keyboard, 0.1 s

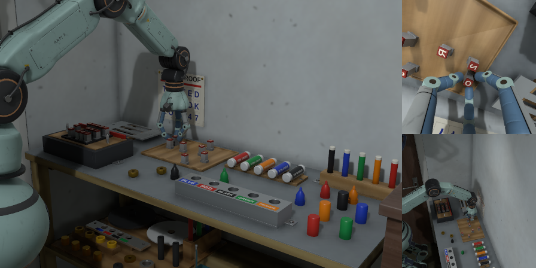R -79 481 1537, 0 100 -1, -75 0 67, 26, tips 0 -21 147, 18 11 147, -18 11 146. Base. Camera 517, 0 29 96, 100 -1 0

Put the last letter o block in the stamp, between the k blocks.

> x2 thumb 0 2 0 index -2 -2 0 middle 2 -1 0
